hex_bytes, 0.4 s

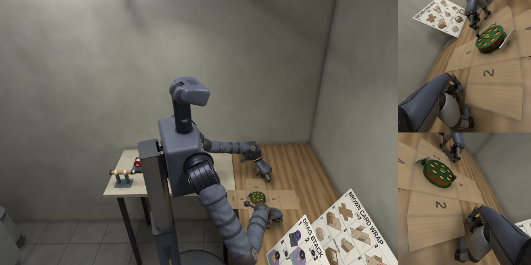R 315 1195 980, 11 99 -4, 68 -5 73, 25, tips 17 19 106, 16 75 108, 6 44 74, -10 40 66, -21 39 60. L 341 1195 1323, 12 99 2, -57 5 82, 25, tips 16 -19 106, 17 -75 108, 6 -43 75, -10 -40 66, -21 -39 59. Base. Camera 1192, -3 52 85, 100 6 0

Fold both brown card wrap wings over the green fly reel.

82E82F803800800800BE88008008008008008008008008008008008008008008008327C68018208067FBBE0800800800800800800800800800800800800800800800800800800
